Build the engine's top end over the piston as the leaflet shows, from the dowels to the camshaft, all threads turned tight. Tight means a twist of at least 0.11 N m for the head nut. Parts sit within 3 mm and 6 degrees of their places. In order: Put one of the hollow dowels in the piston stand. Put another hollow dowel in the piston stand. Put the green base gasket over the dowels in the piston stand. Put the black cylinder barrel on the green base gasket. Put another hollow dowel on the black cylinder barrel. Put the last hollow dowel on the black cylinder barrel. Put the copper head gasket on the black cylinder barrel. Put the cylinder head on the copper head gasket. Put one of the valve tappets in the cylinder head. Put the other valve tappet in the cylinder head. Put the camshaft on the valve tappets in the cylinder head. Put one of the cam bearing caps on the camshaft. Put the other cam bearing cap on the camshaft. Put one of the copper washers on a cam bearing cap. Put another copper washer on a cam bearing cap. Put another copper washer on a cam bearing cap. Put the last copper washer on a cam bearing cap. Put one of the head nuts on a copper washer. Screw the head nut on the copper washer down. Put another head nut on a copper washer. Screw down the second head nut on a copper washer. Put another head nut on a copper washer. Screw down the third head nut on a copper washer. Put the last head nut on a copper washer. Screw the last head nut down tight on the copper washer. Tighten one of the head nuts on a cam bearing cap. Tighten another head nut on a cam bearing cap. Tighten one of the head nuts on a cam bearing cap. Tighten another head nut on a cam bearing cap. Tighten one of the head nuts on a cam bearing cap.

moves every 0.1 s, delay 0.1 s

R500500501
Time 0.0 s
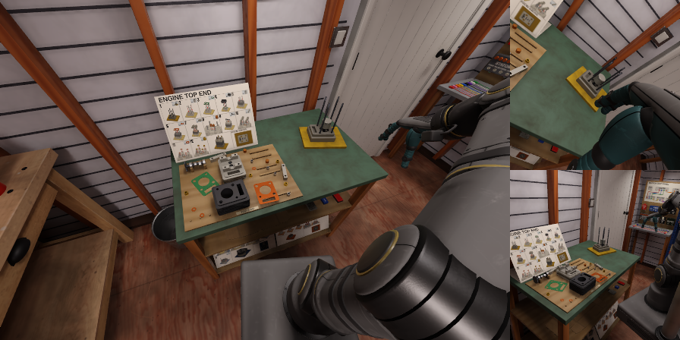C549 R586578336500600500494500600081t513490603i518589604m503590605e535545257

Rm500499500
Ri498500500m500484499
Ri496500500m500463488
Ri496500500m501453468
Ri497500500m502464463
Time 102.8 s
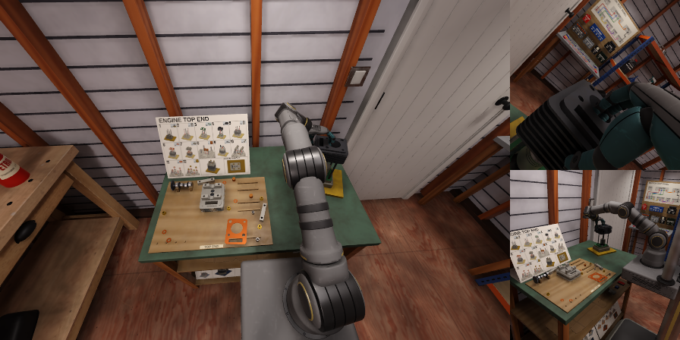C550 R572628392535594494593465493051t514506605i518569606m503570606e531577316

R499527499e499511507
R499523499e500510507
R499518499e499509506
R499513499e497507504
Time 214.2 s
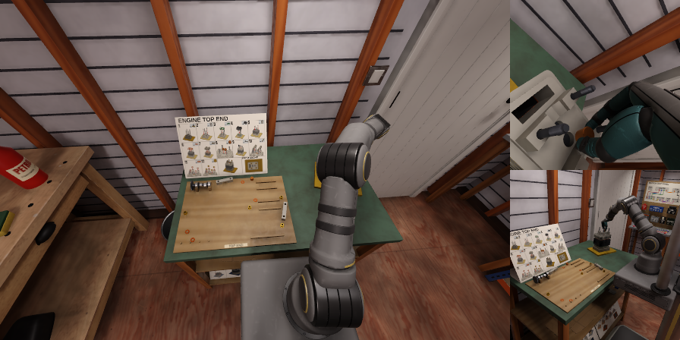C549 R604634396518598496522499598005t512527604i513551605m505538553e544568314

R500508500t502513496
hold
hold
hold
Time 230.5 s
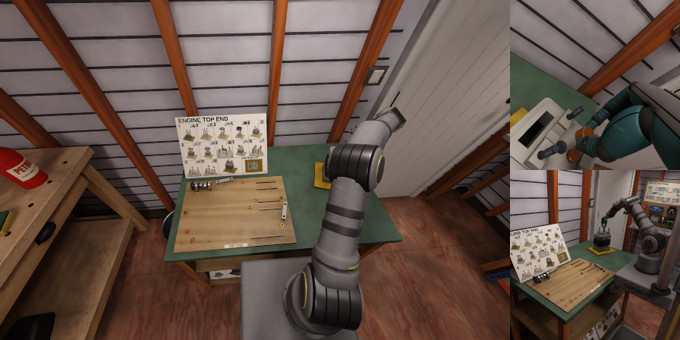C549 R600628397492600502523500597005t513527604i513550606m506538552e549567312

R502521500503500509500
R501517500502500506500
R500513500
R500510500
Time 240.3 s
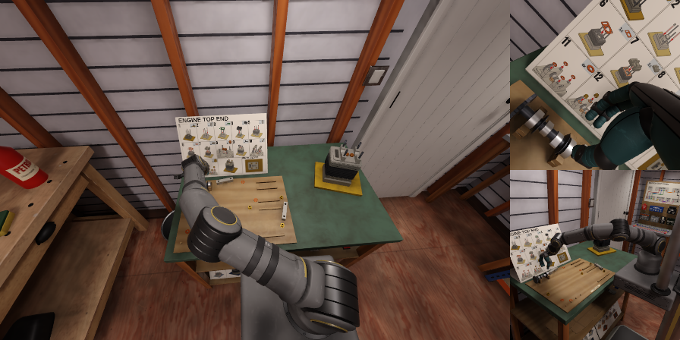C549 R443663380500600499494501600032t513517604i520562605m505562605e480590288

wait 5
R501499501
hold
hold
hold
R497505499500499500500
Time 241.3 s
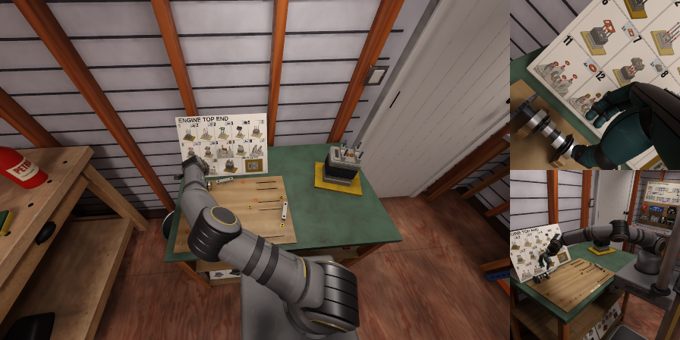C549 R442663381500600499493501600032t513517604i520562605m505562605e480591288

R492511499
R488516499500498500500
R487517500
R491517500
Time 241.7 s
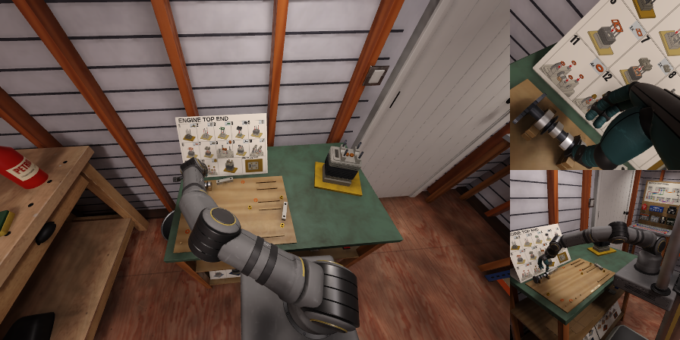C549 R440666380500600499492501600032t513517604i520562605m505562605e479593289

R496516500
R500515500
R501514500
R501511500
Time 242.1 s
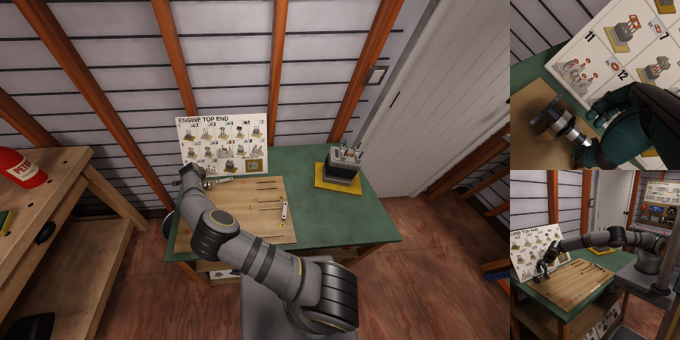C549 R438672380501600499492501600032t513517604i520562605m505562605e479598290

R501509500
hold
hold
hold
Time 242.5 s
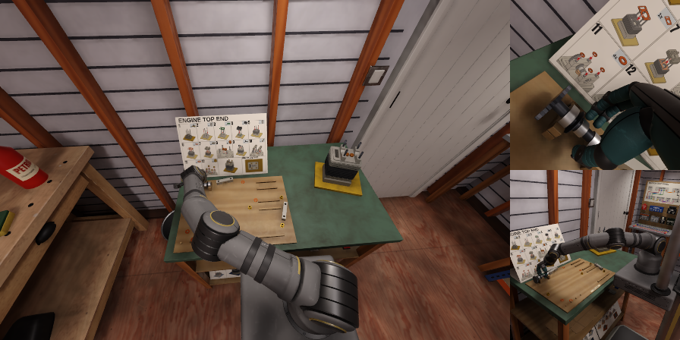C549 R438676380500600499492501600032t513517604i520562605m505562605e478600291

Rt500504500i500495500m500495500
hold
Rt500504500i500495500m500495500
Rt500503500i500495500m500495500
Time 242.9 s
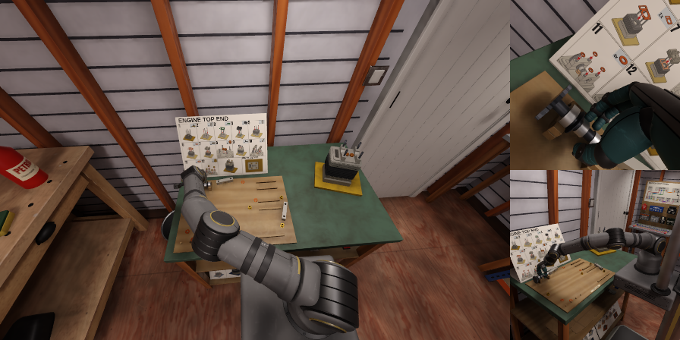C549 R438676380500600499492501600025t513520604i520558605m505558605e478600291

Rt500503500i500495500m500495500
Rt500503500i500495500m500495500
Rt500503501i500500499m500495500
Rt500503501i500501500m500495500
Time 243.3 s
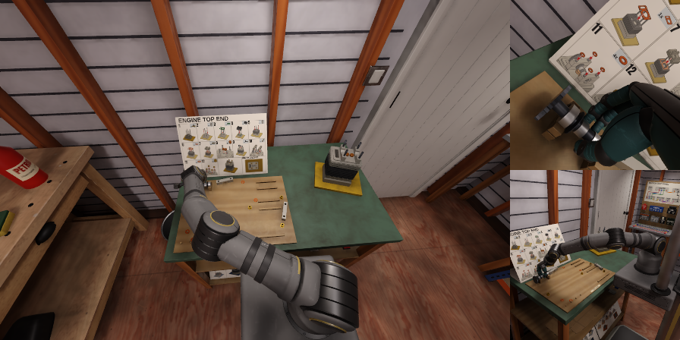C549 R438676380500600500492500600018t513523604i520555606m505552606e478600291

Rt500504500m500500499
Rt500506500m500500499
Rt500506499
Ri499496499m500497499
Rt501515494i499490497m500491496
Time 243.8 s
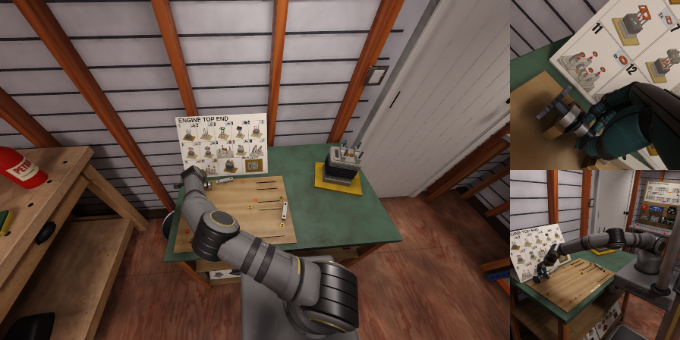C549 R438676380500600499492501600014t513527605i520556606m505553606e478600291

Rt503525489i498486495m499486494
Rt503528487i498485495m499485493
Rt503527487
hold
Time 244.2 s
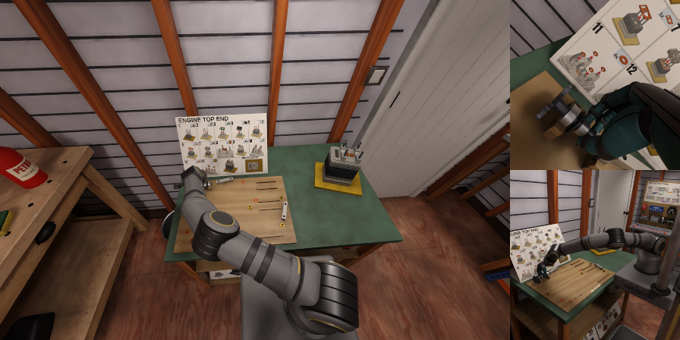C549 R442676380500600499492501600010t513529604i520554605m505551605e482600290

hold
R501493500
R501486500
R501478500
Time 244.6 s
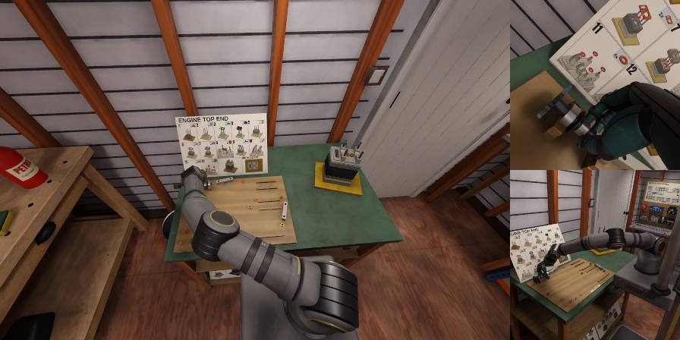C549 R438676380500600499492501600010t513530604i520554605m505551605e478600291

R501474500
R501473500
R501475500
R501482500
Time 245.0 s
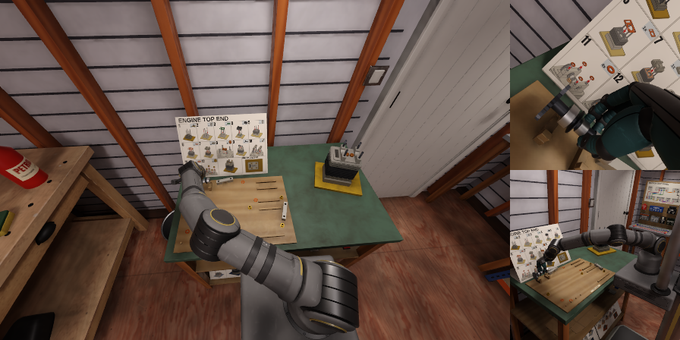C549 R438668380500600500491500600010t513530604i520554605m505551605e479595289

hold
hold
hold
B500499500
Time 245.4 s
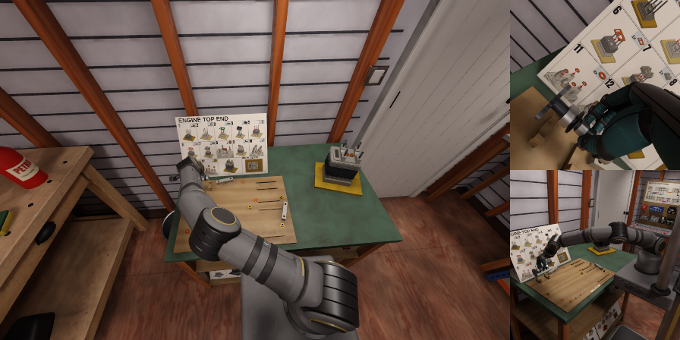C549 R438664380500600499492501600010t513530604i520554605m505551605e479593289

B500490500
B500475500
B500460501
B501453501
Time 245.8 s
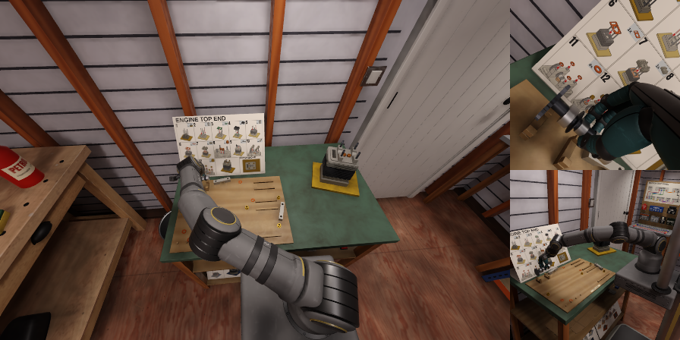C549 R440663380501600500492501600010t513530604i520554605m505551605e480592289

B501455501
B501465500
B500482500
hold
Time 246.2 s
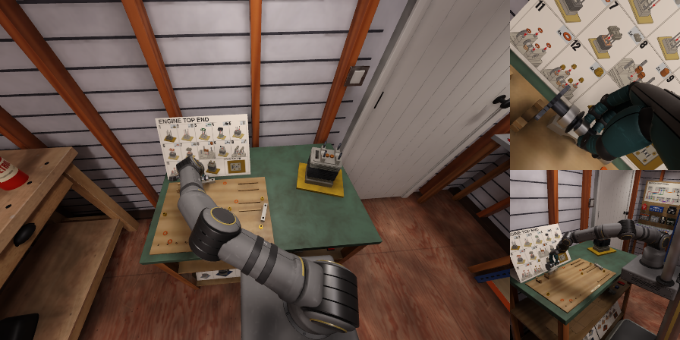C550 R440666380500600499493501600010t513530604i520554605m505551605e479596289

hold
hold
hold
hold
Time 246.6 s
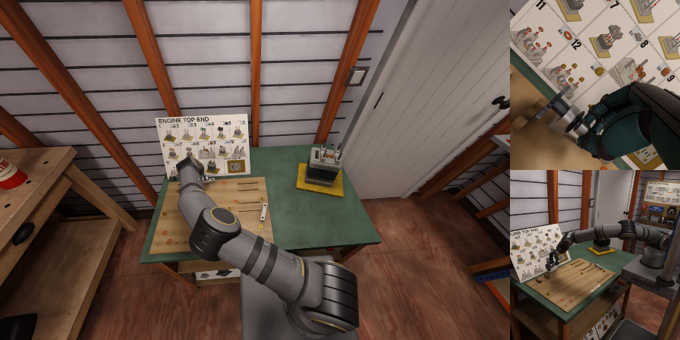C550 R437666379501600500492501600010t513530604i520554605m505551605e479595287

hold
R511495501
R524490502500501501500
R541484504500503501500
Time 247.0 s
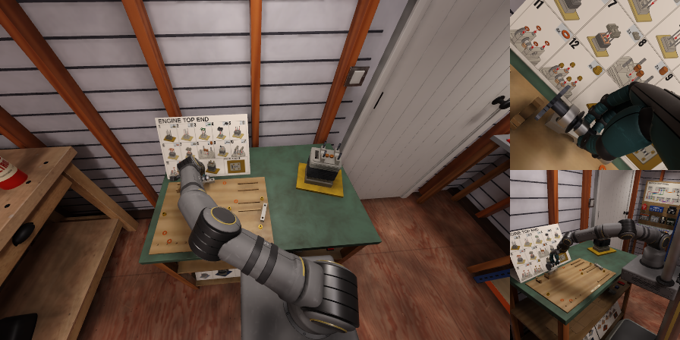C550 R439665379500600500492500600010t513530604i520554605m505551605e479594287

R553480505500504501500
R564477506500504501500
R571475507500504501500
R576473507500505501500
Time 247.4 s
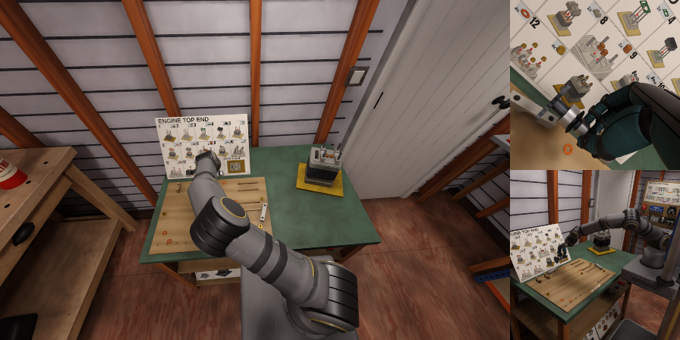C550 R459659382499600500497500600010t513530604i520554605m505551605e485583288

R577473507499505501500
R577473507499505501500
R576473507500504501500i498485494
R576472507500505501500e538473504
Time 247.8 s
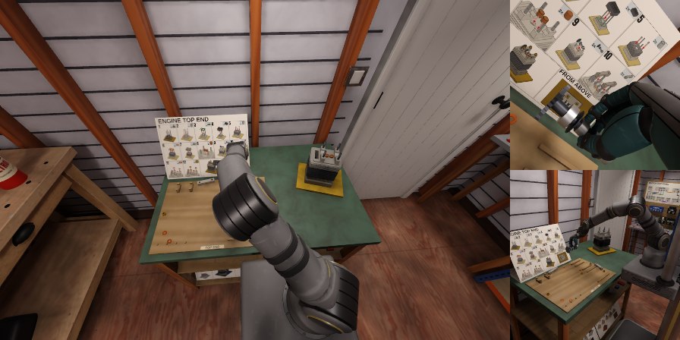C550 R486650385497600500503500600010t513530604i520554605m505551605e497569289

R576472507500505501500e538477503
R576473508500505501500e537481504
R577473508500505501500e538484504
R577473508500505502500e536487504
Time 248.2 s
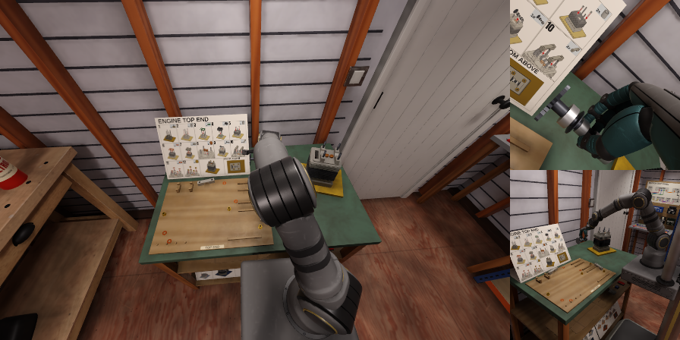C550 R510640386496600500508500600010t513530604i521553605m505551605e509559289

R576472507500505502500
R576472507500504501500
R576473507500504501500
R576473508500505501500
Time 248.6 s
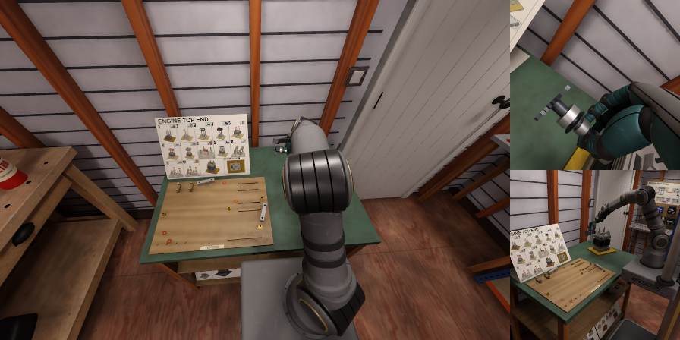C550 R538632390494600500514500599010t513530604i521553605m505551605e522556292

R576474508500505501500
R575477507500505501500
R572482507501505501500
R562488506501504501500
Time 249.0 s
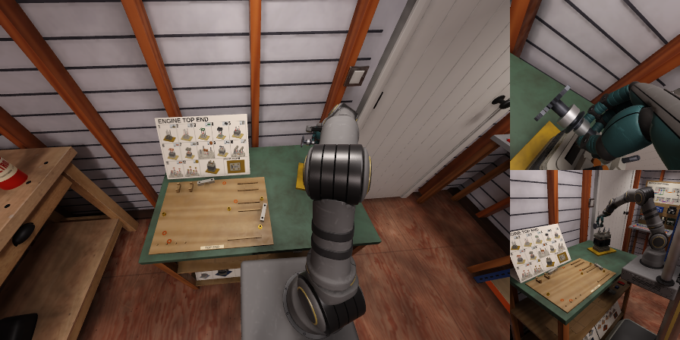C550 R564623392493600501519501598010t513530604i521553605m505550605e531557296

R550493505501503501500
R532501503e510509514
R517508501500501500500
R506509500
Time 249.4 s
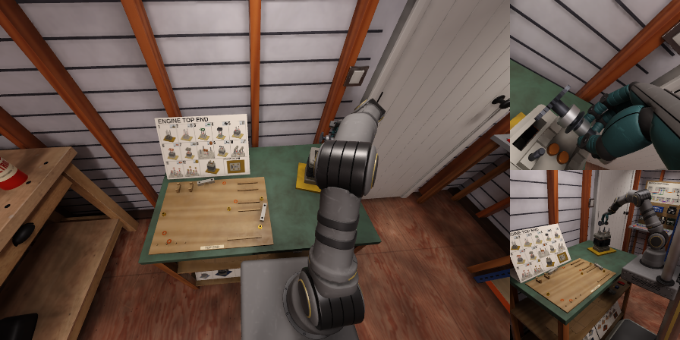C550 R581622394491600501523501597010t513530604i521553605m505551605e538560303

hold
hold
hold
hold
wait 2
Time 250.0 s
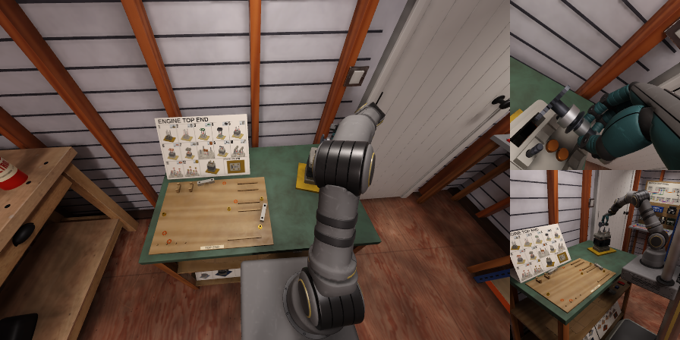C550 R582624394492600501523500597010t513530604i521553605m505550605e538561304

R499499500
hold
hold
R500499499
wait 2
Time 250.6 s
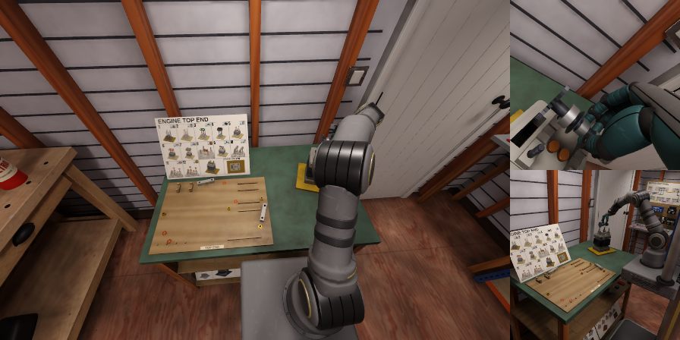C550 R581624394492600501523500597010t513530604i521553605m505551605e538561304

R500508500
R500517500500500498500
R500524500499501498500
R500523500499501497500
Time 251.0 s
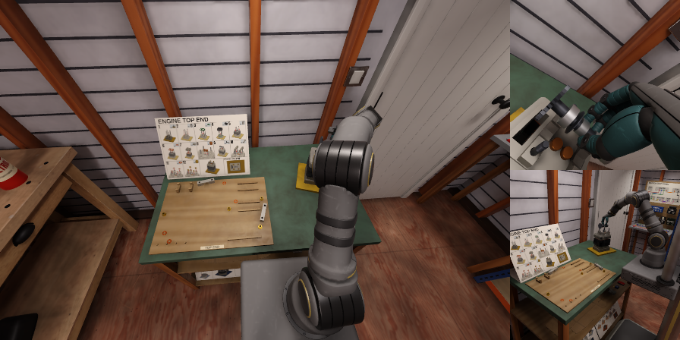C550 R581628394493600501523500597010t513530604i521553605m505551605e538562304

R500519500
R500515500
hold
R501504499
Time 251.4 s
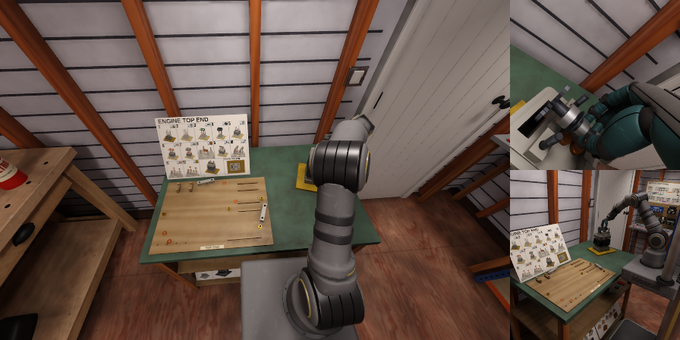C550 R581635394495600501524501597010t513530604i521553605m505550605e538563306

hold
R500499500
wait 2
R500501500
R501503501500500499500
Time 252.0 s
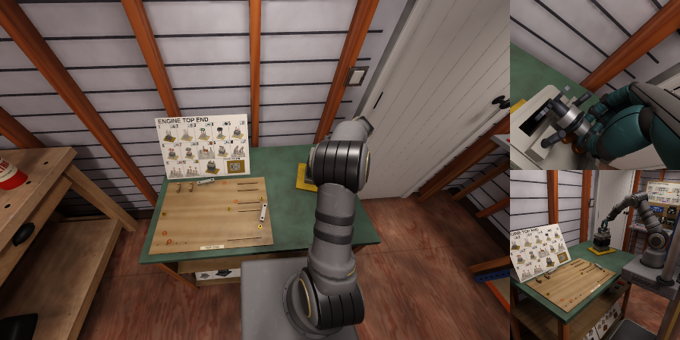C550 R581636393495600501524501597010t513530604i521553605m505550605e538563306

R501505501
R501504501
R500503500
R500503499
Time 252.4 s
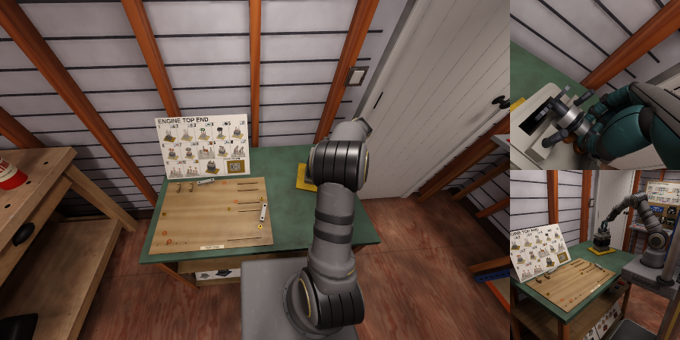C550 R581637394496600501524500597010t513530604i521553605m505550605e538564307

R500503499
R501503500
R501502500
hold
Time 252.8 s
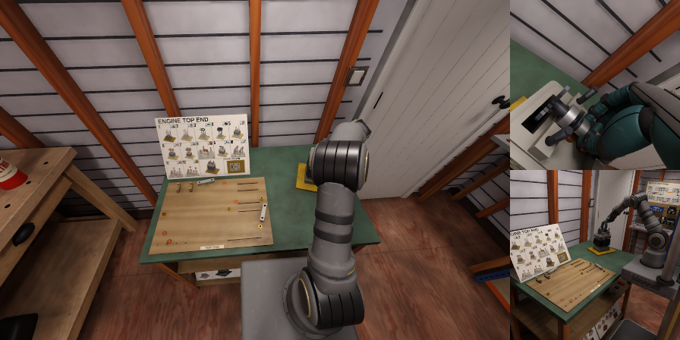C550 R581639394496600501524500597010t513530604i521553605m505550605e538564307

hold
hold
R500500500t503521491i497488496m500490495
Rt501507498i499496499m500496499
Rt500499500i500501500m500501500
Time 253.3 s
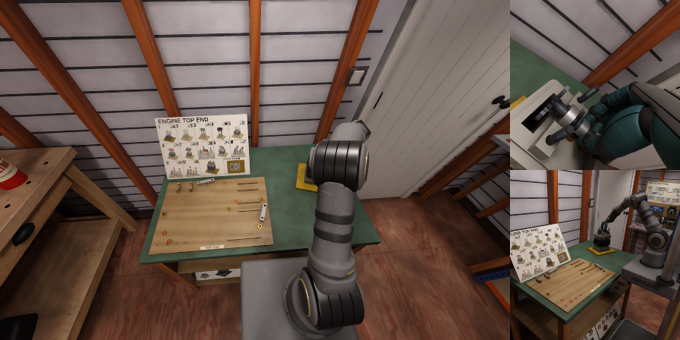C550 R581639394496600501524500597010t513529604i520553605m505550605e538564307

Rt500499500i501501500
Rt500499500i501502500m500502500
Rt500499500i500502500m500502500
Rt500494500i500506500m500506500
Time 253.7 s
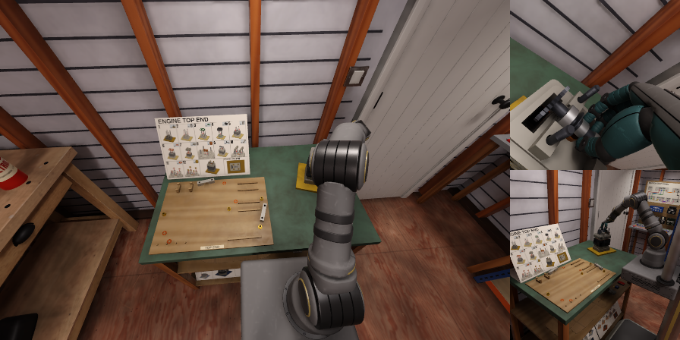C550 R581639394496600501524500597015t513526605i521556605m505553605e538564307

Rt500490499i500507500m500507500
Ri500504500
Rt500496500i499500500
R500499500
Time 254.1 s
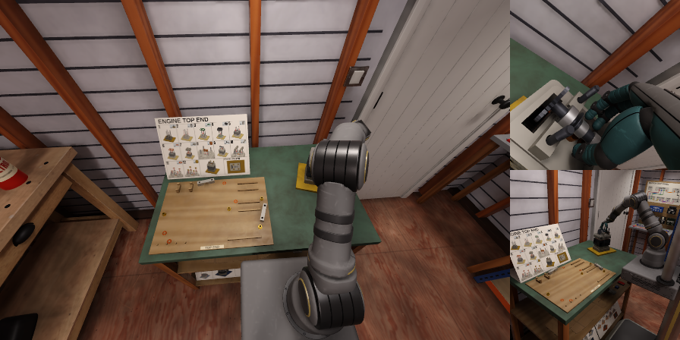C550 R581639394496600501524500597030t513518604i521562605m505559605e538564307

R500494500t500501500
R500487500t500501500
R501478500
R501472500
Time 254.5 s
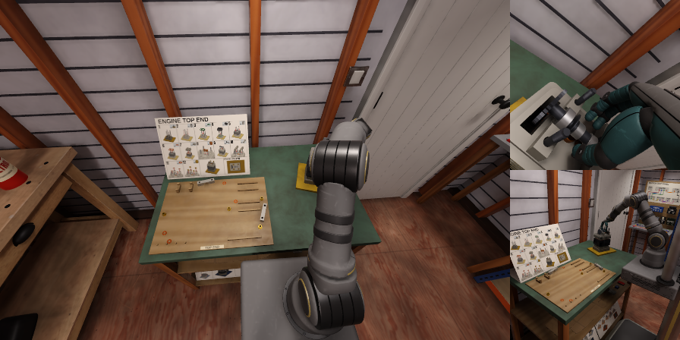C550 R581637394496600501524500597030t513518604i520560605m505560605e538564307

R500470500
R500473500
R500482500
R500491500
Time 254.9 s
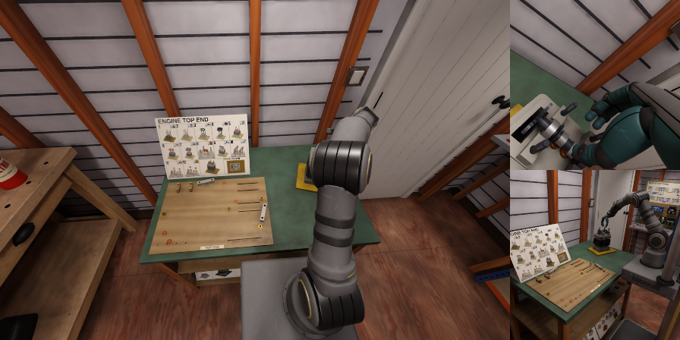C550 R581627394496600501524500597029t513518604i520560605m505560605e537562304

hold
hold
hold
R492497494496505501500
R483493488491510503500
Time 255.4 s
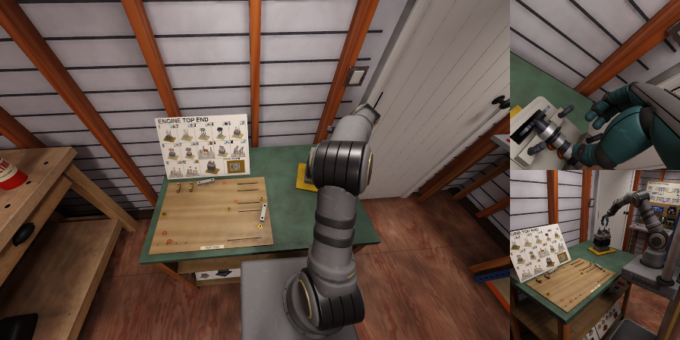C550 R581626394496600500524501597029t513518604i520560605m505560605e537561304

R472488480484516506500
R466486474479521508500
R459495467477526510500e471502496
R453508461479530510500e469500490
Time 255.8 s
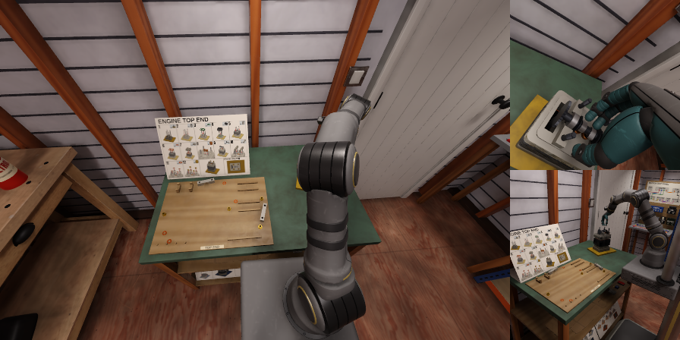C550 R571622386487598484542521589029t513518604i520560605m505560605e531561302

R448523457486532507500e465495478
R447532456494533503500e463491466
R446539455500532498500e459493459
R446542455503532494500
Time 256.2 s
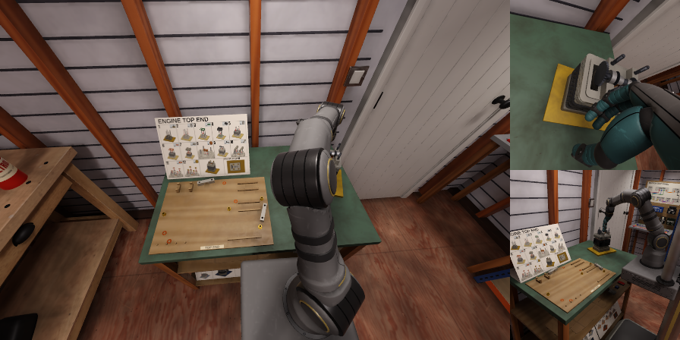C550 R553629371471593478569536563029t513518604i520560605m505560605e519559296

R446544456503532491500
R447543457504532488500
R447543457504531486500
R447542458503531485500
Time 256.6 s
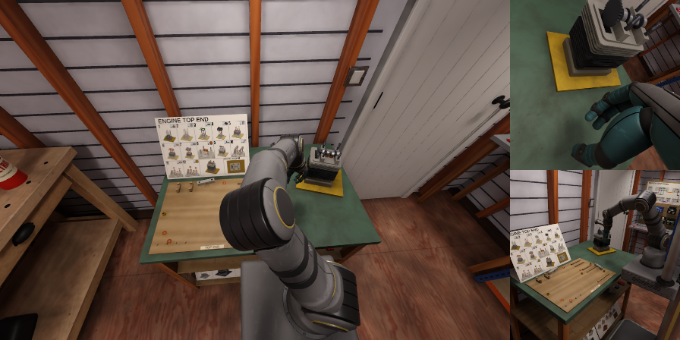C550 R532644355477597493591525533029t513518604i520560605m505560605e500561280

R447542458502531485500
R449542460500530486500
R454538464499527489500
R462533470498523492500
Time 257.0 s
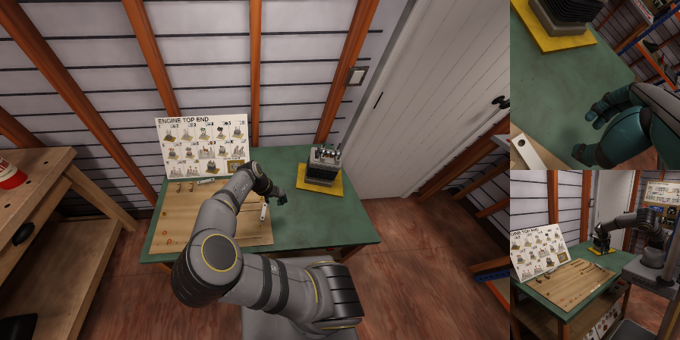C550 R515659341494600501600506499029t513518604i520560605m505560605e481578268

R475527480499516496500
R486523489499509498500
R495515496
hold
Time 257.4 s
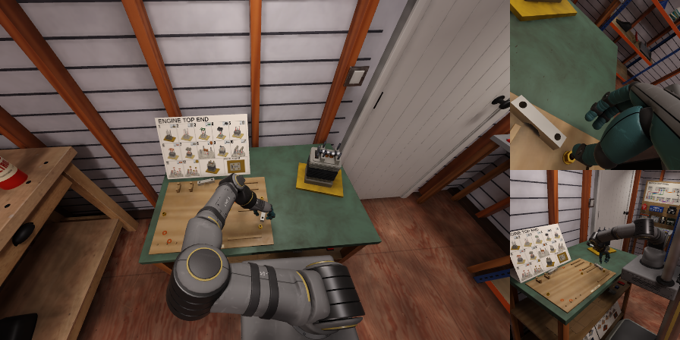C550 R506669334500600501598500480029t513518604i520560605m505560605e476588265

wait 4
R501500501
R502500502
hold
hold
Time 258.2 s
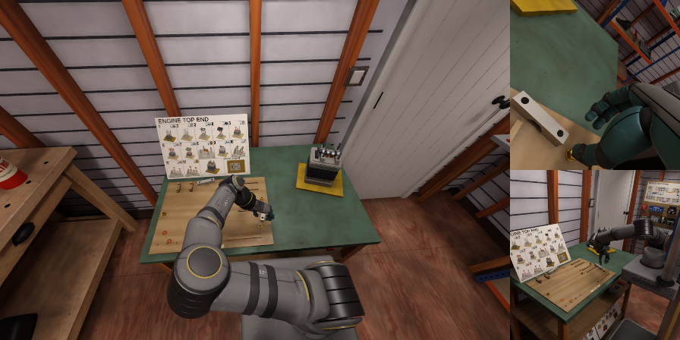C550 R506670334500600500598500480029t513518604i520560605m505560605e476589266

hold
R502505506
R503512511500501500500
R504517515
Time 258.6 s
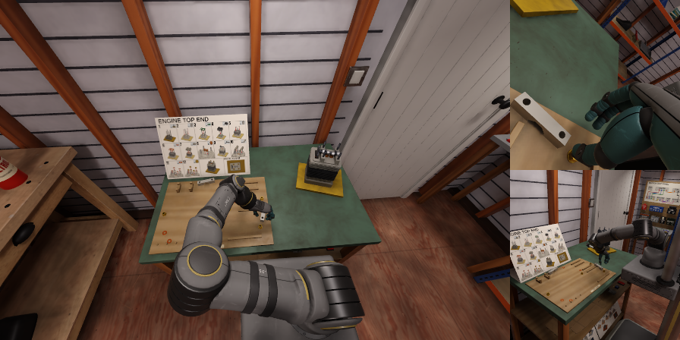C550 R506670335500600500598500480029t513518604i520560605m505560605e475589266

R503518514
R503517509499500500500e497514512
R502516504
R501513501
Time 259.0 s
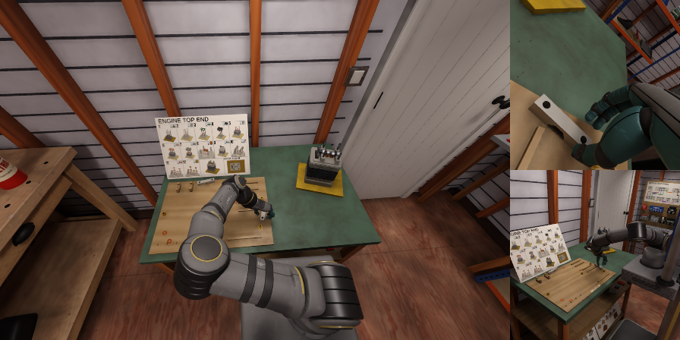C550 R507677339500600500598500479029t513518604i520560605m505560605e474594272

R501510501
hold
R501503501
hold
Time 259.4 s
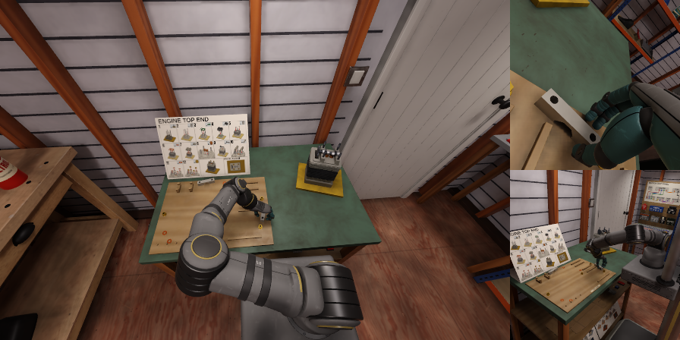C550 R509681341500600499598500478029t513518604i520560605m505560605e475597275

R501500500t500502500i500497500m500497500
Rt500505500i500495500m500495500
Ri500495500m500495500
Rt500504500i500495500m500495500
